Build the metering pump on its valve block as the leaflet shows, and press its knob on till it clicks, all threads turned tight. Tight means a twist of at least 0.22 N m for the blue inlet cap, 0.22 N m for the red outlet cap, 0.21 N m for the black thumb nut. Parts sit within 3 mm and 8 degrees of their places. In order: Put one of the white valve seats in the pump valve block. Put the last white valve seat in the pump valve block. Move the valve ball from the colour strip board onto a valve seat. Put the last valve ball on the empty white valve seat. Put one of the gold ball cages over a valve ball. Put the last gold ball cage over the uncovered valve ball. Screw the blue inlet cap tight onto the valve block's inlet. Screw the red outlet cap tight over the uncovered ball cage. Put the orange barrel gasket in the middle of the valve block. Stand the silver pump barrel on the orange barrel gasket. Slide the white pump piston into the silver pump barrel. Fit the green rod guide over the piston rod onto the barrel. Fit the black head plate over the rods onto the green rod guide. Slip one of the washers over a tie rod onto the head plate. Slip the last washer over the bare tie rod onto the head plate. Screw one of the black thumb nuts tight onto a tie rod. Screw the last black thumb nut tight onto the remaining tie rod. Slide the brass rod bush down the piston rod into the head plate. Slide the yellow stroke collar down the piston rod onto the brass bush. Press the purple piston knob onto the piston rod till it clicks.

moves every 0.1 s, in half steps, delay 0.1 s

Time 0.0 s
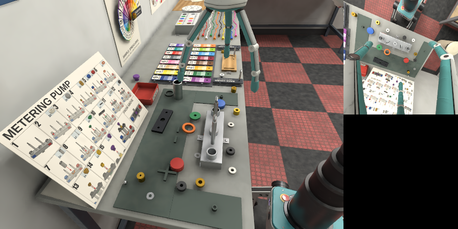C541 R525565360500600500464500407175t500404700i583548700m417548700e572506438

R502498496
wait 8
R502504498
R508528498500496500500t500506500i495497500m505497500
R514558500500494500500t500512500i490494500m510494500
R520584499502492500500t500512500i490494500m510494500
R522592499502490500500t500511500i491495500m509495500
R518580498t500511500i490495500m510495500e492534518
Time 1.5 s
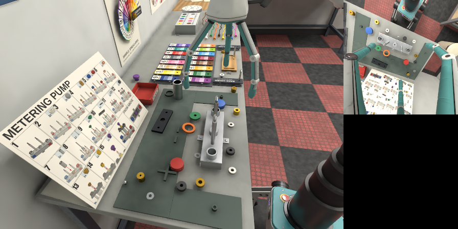C541 R527574361500600500467500405155t500417700i573542700m427542700e570511441

R516560498500494500500t500511500i490495500m510495500
R510534496t500511500i491495500m509495500
Rt500511500i491494500m509494500
R502504496t500511500i491494500m509494500
Rt500511500i490494500m510494500
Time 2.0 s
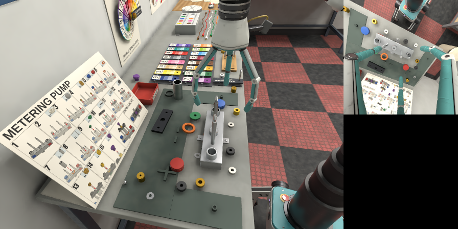C541 R529584360500600500471500404120t500435700i558533700m442533700e570514442

Rt500511500i490495500m510494500
Rt500511500i490494500m510494500
Rt500511500i490494500m510494500
Rt500512496i490494500m510494499
Rt500512485i490494489m510494488
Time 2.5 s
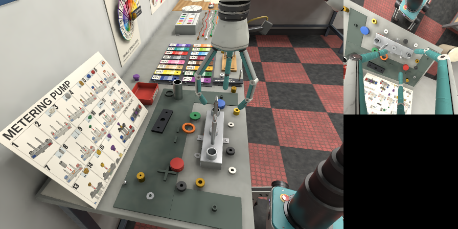C541 R529585360500600500471500404083t500453700i542524700m458524700e570515442

Rt500512475i490494479m511494479
R502496496t500512474i490494470m510494471
Rt500511483i491495478m509495479
Rt500501498i497499497m502499497
R502498496t500505496i494497499m506497499
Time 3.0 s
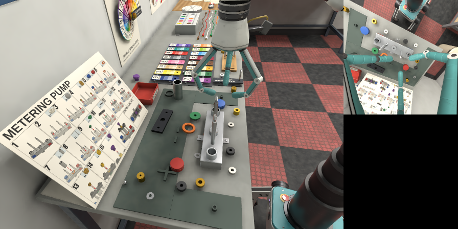C541 R529584360500600500471500404042t500474668i524514668m476514669e570514442

R502498496t500503498i498499498m501499498
Rt500501497i500500495m500500495
Rt500500501i500500498m500500498
R504510492m502499500
R508534482
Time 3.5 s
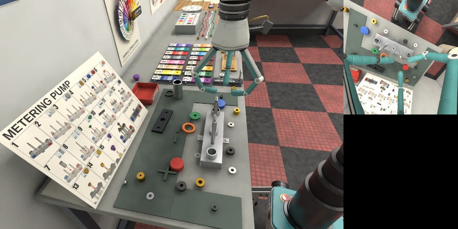C541 R529584360500600500471500404040t500474667i523513668m477513668e570514442

R513562470t500501500i499499500
R517586460
R519602455e471542479
R521610451
R523614449
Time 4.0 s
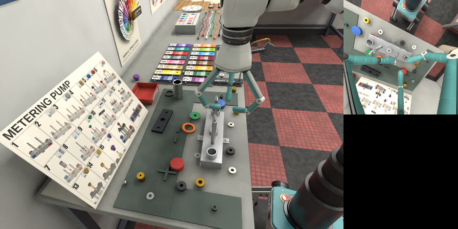C541 R532599354500600500471501404035t500476668i521512668m480512668e564521438

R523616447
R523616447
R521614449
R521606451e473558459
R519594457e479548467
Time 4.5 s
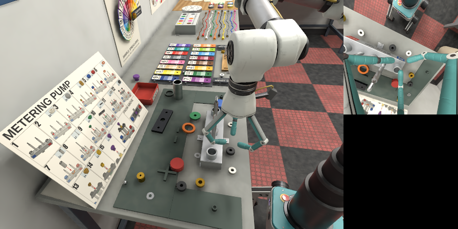C541 R536623344501600501471501404035t500476668i521512668m480512668e557534430

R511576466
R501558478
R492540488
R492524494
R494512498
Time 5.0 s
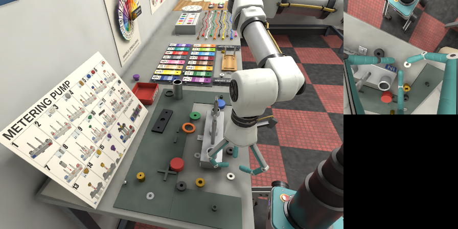C541 R537637339500600500471501404035t500476668i521512668m480512668e555540425

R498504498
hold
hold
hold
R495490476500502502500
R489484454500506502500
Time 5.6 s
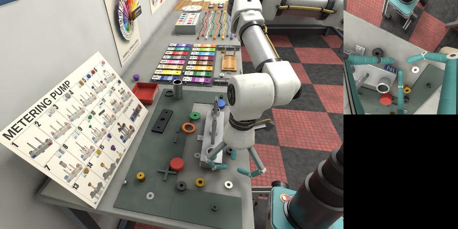C541 R536639339500600500471500404035t500476668i521512668m480512668e555541425

R482478434500510500500
R480480431500510500500
R481496448500508500500
R483512470
R488518488
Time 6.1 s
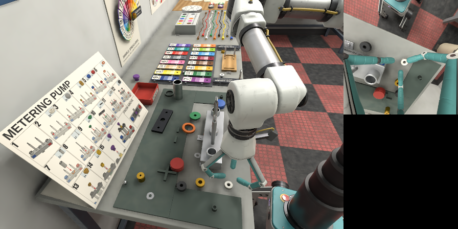C541 R533636328500600500466500406035t500476668i521512668m480512668e553541415

R492514496
hold
R500502498
hold
hold
hold
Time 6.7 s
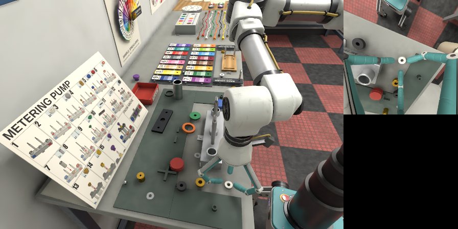C541 R531638327500600500465500406035t500476668i521512668m480512668e552543413

hold
R502500500
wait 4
R502502498
R502508496
R504512496
R504514494
R504512496
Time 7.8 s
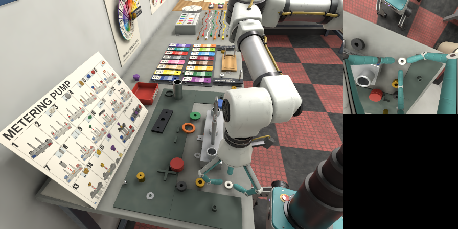C541 R531640327500600500465500406035t500476668i521512668m480512668e552544413

R502514496e498504492
R502514498
R500514498
R500512498
R500512498
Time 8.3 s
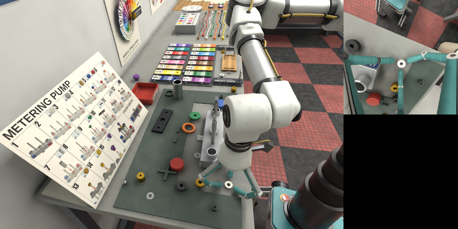C541 R532643326500600500465500406035t500476668i521512668m480512668e552545412

R502514498
R502514500
R502498498
hold
hold
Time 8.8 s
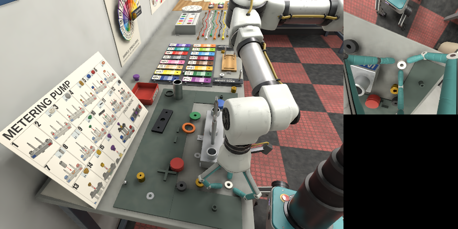C541 R531645326500600500465500406034t500477667i521512667m480512668e552546412

Rt500499501
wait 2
R502494500t500501500i498499500m502499500
R502492500t500505500i496498500m505497500
Ri496498500
R502494498t500505500i496498500m505497500
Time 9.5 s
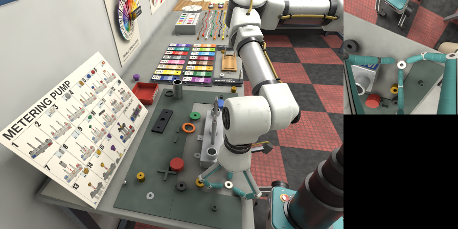C541 R532644326500600500465500406031t500478668i519511667m482511668e552546413

Rt500505500i496497500m505497500
Rt500505500i496497500m505497500
Rt500505500i496497500m505497500
Rt500501499i499500499m502499499
Rt500503497i496498497m505498496
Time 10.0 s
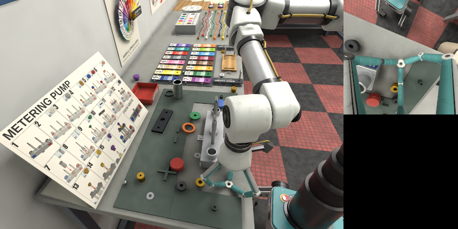C541 R532643326500600500465500406017t500486668i515508668m488507669e552545413

Rt500503497i494498497m506497496
R500490502500504500500m505498497
R496470506500510500500i495498498
R491446522500520500500
R483426542502526500500
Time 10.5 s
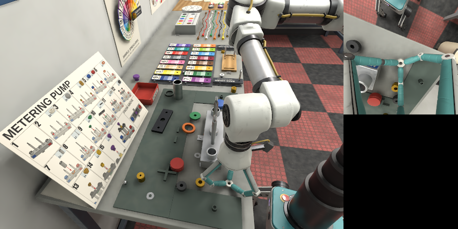C541 R531642327500600500463500407016t500487666i514508667m489506667e552545413

R476416565502534500500m504498498
R468412581502536500500e524446567
R468416583500538498500e528448571
R472424575500532498500
R477450555500524498500
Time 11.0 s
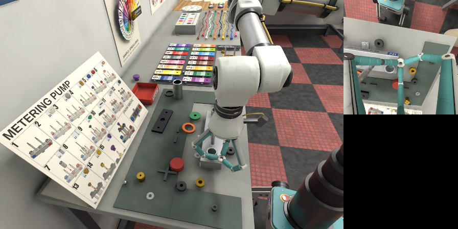C541 R526626340500600500443500418016t500487666i514508667m489506667e556535425

R481484531502514500500
R486508512
R490518500
R494512498
R496508498
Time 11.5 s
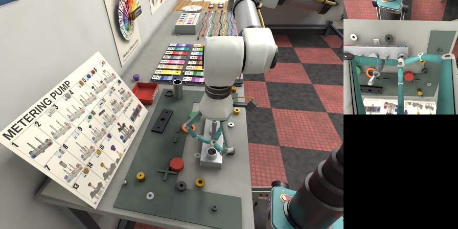C541 R522622347500600500434501425016t500487666i514508667m489506667e558533430

hold
hold
hold
hold
R502510494
R502522490
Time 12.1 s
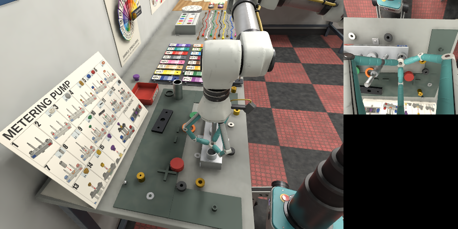C541 R522623347500600501434501425016t500487666i514508667m489506667e558533430

R502528490498500500500
R500526492
R500522496
R502518498
Ri496497497
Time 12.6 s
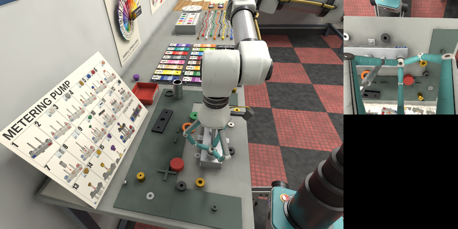C541 R522628346500600500434500425016t500487666i514508667m489506667e557537429

R502504498
hold
hold
Rt500501499i498498499m502499499
Rt500501500i500500501m501500500
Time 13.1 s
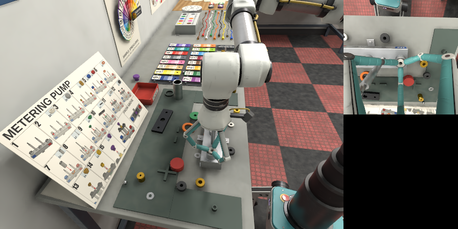C541 R522629346500600500434500425016t500486666i514507667m489506667e557537429

Rt500499500i501501500m499501500
Rt500498500i502501500m498501500
Rt500497500i503502500m497501500
R504494498500498500500t500492501i507504500m492505500
R518482500500488500500t500488501i510506500m489507500
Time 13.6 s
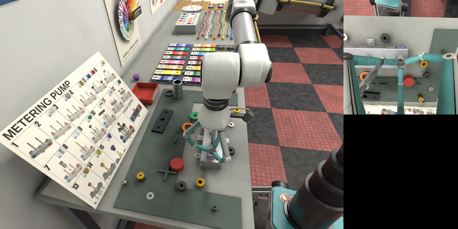C541 R522629346500600500435500424024t500482666i518510667m485508667e557537429

R538470501498474502500i507504500
R562474504496462502500
R582488506494456502500t500498500i500501500m498501500e517492540
R592504508494454500500e517500542
R596512507496454500500e517504544
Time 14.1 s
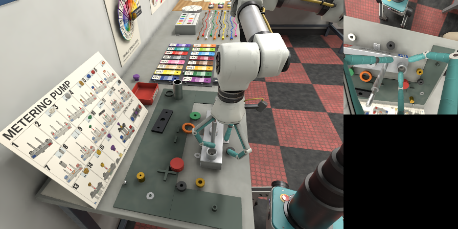C541 R532626347499600497452497412043t500472667i524514667m476514667e559535434

R594514513496454500500e519508545
R591516522496454500500
R575518542494452500500
R554518563494452500500
R528516581494454500500
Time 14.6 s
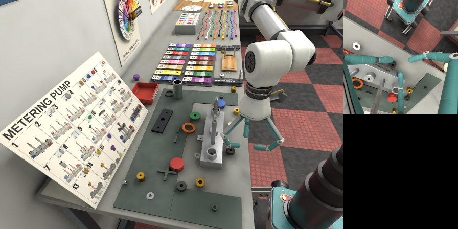C541 R550629352500600493483493402044t500472667i524514667m475514667e563537444

R510516592496454500500
R499514594496454500500
R493514594496454500500
R492514592496454500500
R492514582496458500500
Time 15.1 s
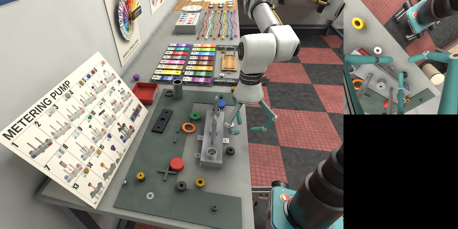C541 R551633371502599490516489402044t500472667i524514667m475514667e575541462

R491520554498470500500e537510537
R489526522
R490524500
R492516492
hold
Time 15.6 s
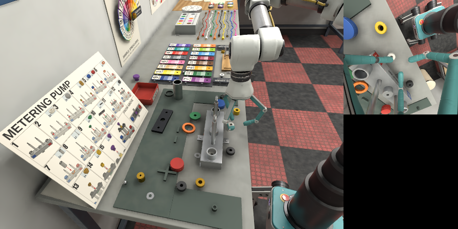C541 R549638380504599489532488406044t500472667i524514667m475514667e582544469

hold
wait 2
R502502496
R502506496
R502510496
R500512496
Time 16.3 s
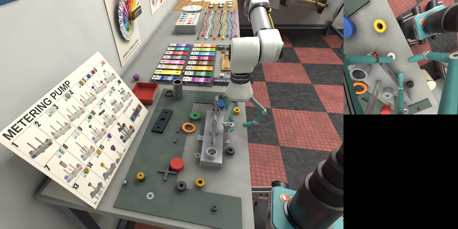C541 R549639379504599489532488406044t500472667i524514667m475514667e581544469

R500512496
R500514496
R500514498
R502514498
R502512498
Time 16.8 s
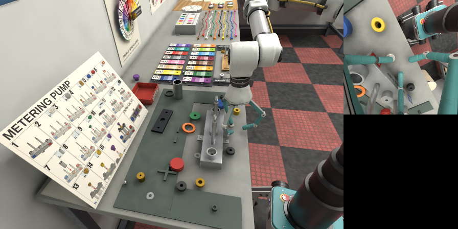C541 R549642379504599489532488406044t500472667i524514667m475514667e581547469

R502512498
R502498498t500499501
hold
Rt500498503
hold
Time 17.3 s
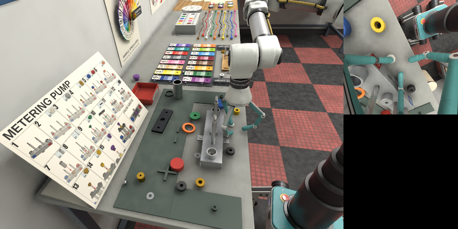C541 R549642379504599489532488406043t500472667i524514667m475514667e580547468

hold
hold
R502500496498500500500t500498501
hold
R506500496
R512500496
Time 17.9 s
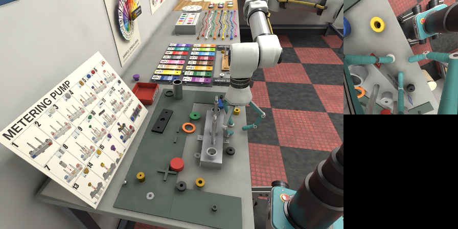C541 R549642379504599488532488406044t500472668i524514667m475514667e581547469

R518502494
R520500493
R516496494
R510490496
R504478498
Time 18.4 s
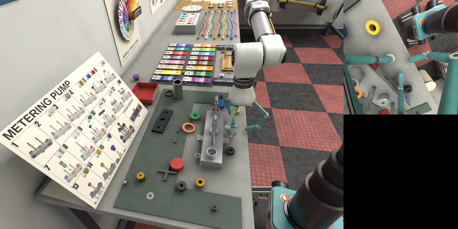C541 R552642378504599488532488406045t500471668i524514667m475514667e581547469

R502468498
R502470498t500501499
hold
hold
hold
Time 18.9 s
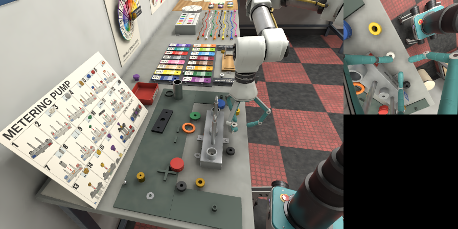C541 R552637378504599488532487406044t500471668i524514667m475514667e582545470

hold
R496490512506496502500t500505500i496498500m504498500
R493480528514492506500t500507497i493496497m507496497
R491472542520488507500t500502500i499499500m501499500
R493474544520488507500t500504498i496497498m504497498
R491492528t500499502i501500502m499500502
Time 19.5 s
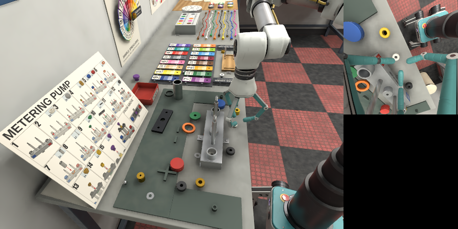C541 R551635384501600495537495407035t500476666i520512666m479512666e582542470

R490510510508496502500m500500501
R492518496i502501502
R496516492
hold
hold
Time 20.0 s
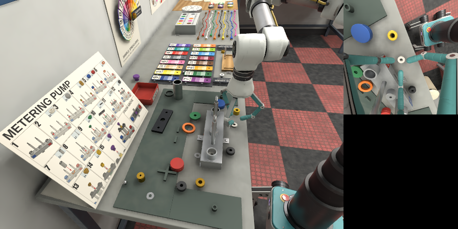C541 R549636386500600500539500408034t500476668i520512668m480512667e581541469

hold
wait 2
R502516498e500506500
R502534498
R502544498
R502538498
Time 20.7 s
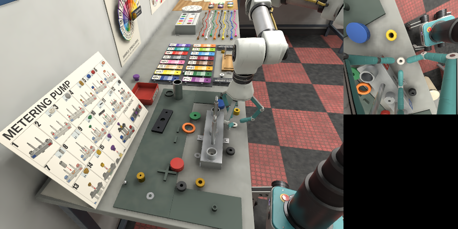C541 R549640386500600500539500408035t500476668i520512668m480512667e581542468

R500526498
R502516498
hold
hold
R502502496
hold
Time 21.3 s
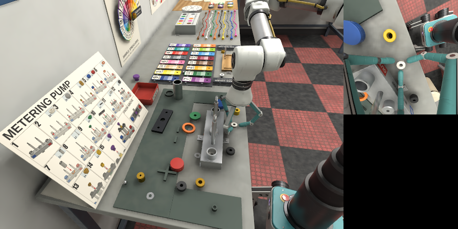C541 R549645386500600500539500408034t500477667i520512668m480512667e580546468

hold
R502496496t500504501i495498500m504498501
R502490496
Rt500504500i495498500m504498500
Rt500505500i496497500m505497500
Rt500505500i496497500m505497500
Rt500505500i496497500m505497500
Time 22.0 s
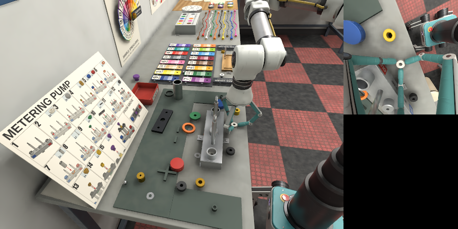C541 R549644386500600500539500408023t500482667i515509668m484509668e580545468

Rt500501499i499499499m501499499
Rt500503498i496498497m504498497
Rt500504497i495497496m505497496
Ri495497497
R500488500
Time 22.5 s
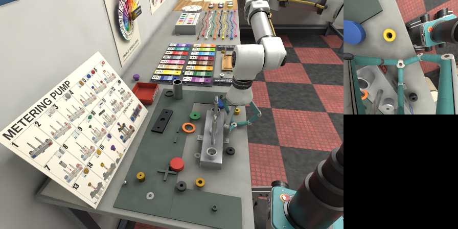C541 R549643386500600500539500408017t500485667i513507667m487507667e580545468

R502470500
R502446510500502500500m505498498
R507430526500504500500
R509422552500506500500
R514426578500506500500e584456558
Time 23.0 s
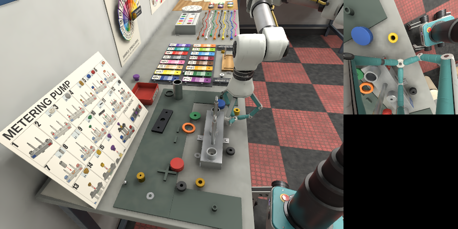C541 R549635389500600500538500408016t500486666i513507667m487507667e583541470

R508426590500506500500e592456560
R496424590502506500500
R474422557502506500500
R444426509
R425440464
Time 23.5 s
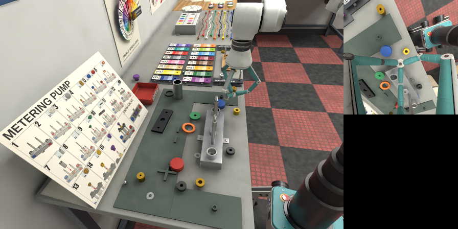C541 R549620405499600500534500406016t500486666i513507667m487507667e599532480

R412456438
R424488440
R451524457500502500500e451508463
R473546477e474520485
R488546486e482524492
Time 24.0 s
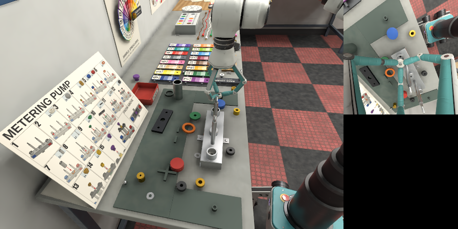C541 R534616396501600500533500406016t500486666i513507667m487507667e586529470

R494534490
R496522490
R498514494
R498506494
R500504496
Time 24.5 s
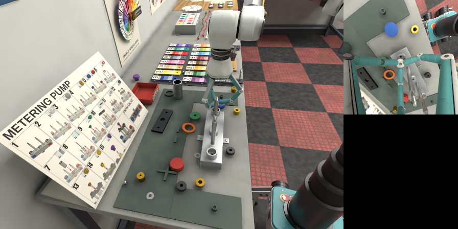C541 R532623394500600500533500405016t500486666i513507667m487507667e583532468

hold
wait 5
R500496496
hold
hold
R502498494510500506500
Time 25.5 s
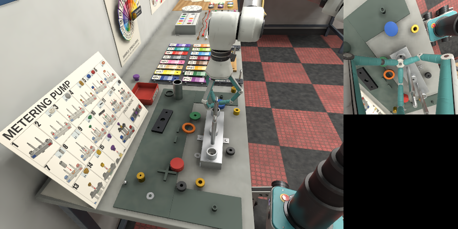C541 R532623394500600500533500405016t500486666i513507667m487507667e583532468

R504500494518500512500
R504510494520500511500
R504522496
R502528498
R502528498
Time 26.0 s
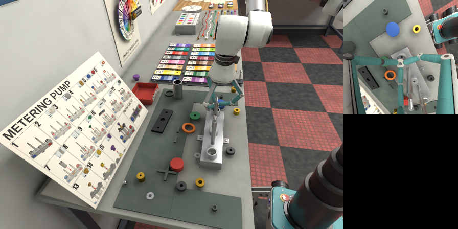C541 R532625394495599509532511406016t500486666i513507667m487507667e580532465

R502522498
R502518496
hold
hold
hold
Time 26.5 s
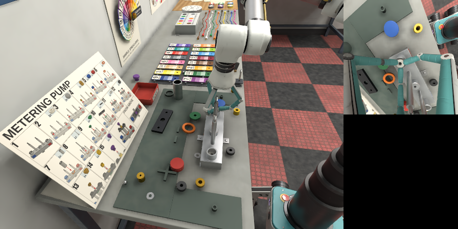C541 R532629394495599509532511406016t500486666i513506667m488507666e579534465

hold
Rt500500501i498500500m501499500
Rt500497501i501500500m499500500
Rt500496501m498501500
Rt500496500i503501500m497501500
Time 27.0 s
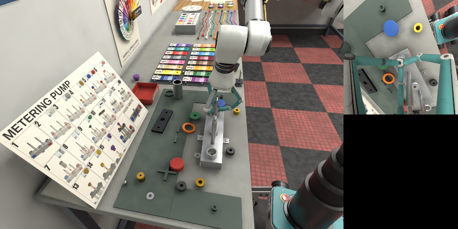C541 R532629394494599509532511406013t500487666i512507667m489506666e579534465

R502496498t500497500m497502500
R502494498t500494501i506504501m494504501
R502480498t500494501m494504501
R502462498
R502446496i502502500e512468502
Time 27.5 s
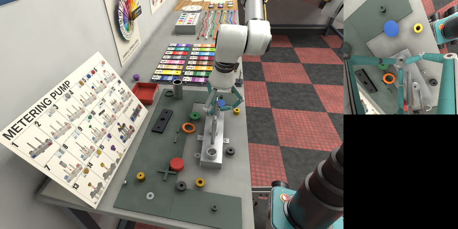C541 R532628394495599509532511406030t500478667i519510667m482510667e579533465

R502442496e512464500
R502456496
hold
hold
hold
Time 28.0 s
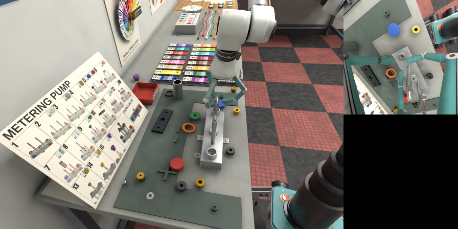C541 R532620394494599509532511406033t500477667i520511667m481511667e581528465

R500498498
hold
Rt500497504i502501504m497502504
Rt500481519i515509519m484509519
Rt500455530i538522530m462522530
Rt500440525i547527526m453527526
Rt500451512i539523513m460523513
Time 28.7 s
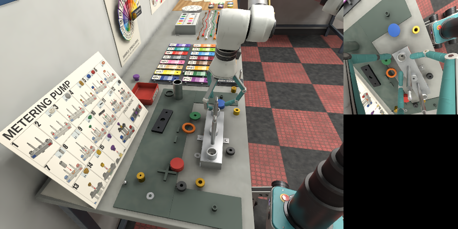C541 R532620394495599509532511406099t500443694i548528694m452527694e581528465

Rt500475502i526515502m474515502
Rt500490499
hold
Rt500498500
R498490508502494500500t500507500i495497500m505497500
